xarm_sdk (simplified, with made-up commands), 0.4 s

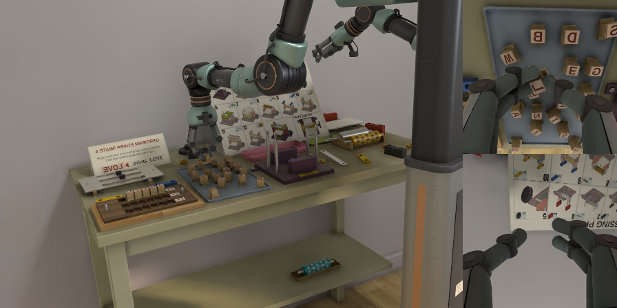R 455 -243 298, 82 -1 -58, 2 100 1, 29, tips 0 -24 146, 12 22 147, -12 22 147. L 485 265 68, 0 0 -100, -33 -94 0, 7, tips 0 12 145, 12 -9 145, -12 -14 147. Base. Camera -606 1045 479, 74 -60 -30, -64 -76 -7
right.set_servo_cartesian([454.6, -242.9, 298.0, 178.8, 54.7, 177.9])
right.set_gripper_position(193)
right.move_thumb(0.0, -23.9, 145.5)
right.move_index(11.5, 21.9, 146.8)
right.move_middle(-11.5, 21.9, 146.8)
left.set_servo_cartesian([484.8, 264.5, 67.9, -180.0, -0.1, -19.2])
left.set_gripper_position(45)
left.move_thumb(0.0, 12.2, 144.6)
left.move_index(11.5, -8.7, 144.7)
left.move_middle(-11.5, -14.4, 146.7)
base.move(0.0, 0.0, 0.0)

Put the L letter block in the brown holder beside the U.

right.set_servo_cartesian([454.3, -242.8, 298.1, 178.8, 54.7, 177.9])
right.set_gripper_position(194)
right.move_thumb(0.0, -23.7, 145.8)
right.move_index(11.5, 22.2, 146.9)
right.move_middle(-11.5, 22.2, 146.9)
left.set_servo_cartesian([478.0, 356.7, 87.5, -178.8, 0.7, 1.0])
left.set_gripper_position(0)
left.move_thumb(0.0, 6.2, 142.3)
left.move_index(11.5, -6.5, 144.1)
left.move_middle(-11.5, -5.9, 143.8)
